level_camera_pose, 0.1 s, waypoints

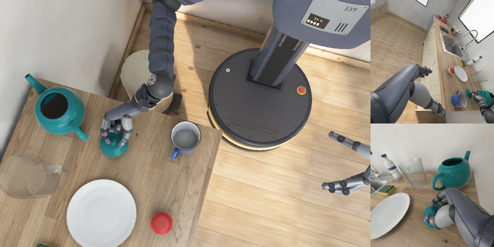R -197 1030 202, -17 63 -76, -97 1 23, 11, tips 15 29 124, 16 68 125, 6 43 72, -10 40 63, -21 39 55. L 340 811 114, -85 47 23, 11 -28 95, 96, tips 15 12 123, 21 -106 124, 4 -106 125, -13 -107 122, -28 -104 102. Camera 1990, 1 97 24, 100 -1 0
R451758301483563424403501523011t500500500i500500500m500500500r500500500l500500500 L585703279415547523511472595096t500500500i500500500m500500500r500500500l500500500

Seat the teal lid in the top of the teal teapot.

R450757304483563424403502523022t499493500i498506501m500500502r500500501l500500502
